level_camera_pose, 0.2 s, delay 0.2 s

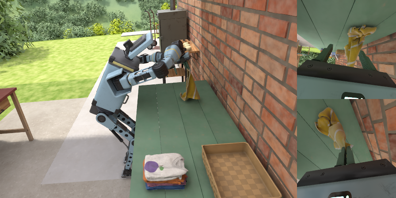R 269 606 1711, 39 92 -2, 89 -38 -27, 4. L 158 752 1985, 21 64 -74, 98 -14 16, 82. Base. Camera 1717, -4 45 89, 100 9 0
R567652678539592498589462473004 L540688746521564426598486516082 B500500500

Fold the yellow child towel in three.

R557636676550587498586451488000 L541688745519553417598493518086
